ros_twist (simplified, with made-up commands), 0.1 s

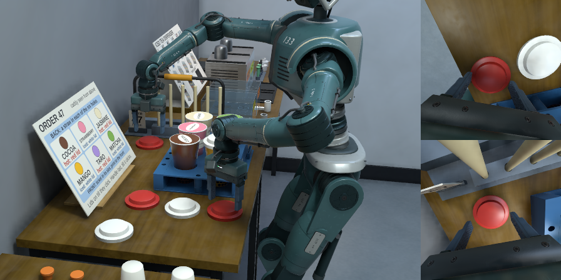R 554 -171 60, 0 -1 -100, -98 17 0, 83. L 296 300 39, 0 0 -100, 77 -64 0, 81. Base. Camera 325 1662 769, 1 -93 -38, -100 -1 1

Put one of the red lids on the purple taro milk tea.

right_twist: {linear: {x: 0.000, y: 0.000, z: 0.000}, angular: {x: 0.00, y: 0.00, z: 0.00}}
right_gripper: {position: 0.083}
left_twist: {linear: {x: -0.002, y: -0.010, z: -0.080}, angular: {x: 0.06, y: -0.06, z: -0.01}}
left_gripper: {position: 0.078}
cmd_vel: {linear: {x: 0.000, y: 0.000}, angular: {z: 0.00}}
